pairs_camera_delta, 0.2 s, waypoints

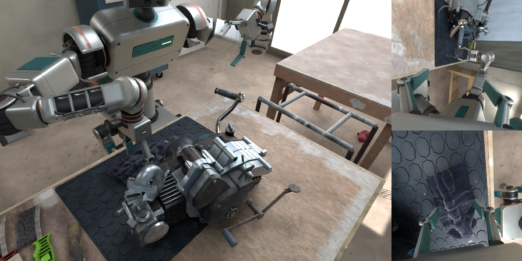R -191 97 868, -3 77 64, -72 -46 52, 94. L 117 -300 982, -60 78 -16, -42 -48 -77, 144. Camera 654, 3 -77 -64

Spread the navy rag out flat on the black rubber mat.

R: position x=+0 y=+1 z=+1 rotation rx=-0.1 ry=+0.1 rz=-0.1 grip=+3 | L: position x=+0 y=-1 z=+0 rotation rx=+0.0 ry=+0.0 rz=+0.0 grip=+1
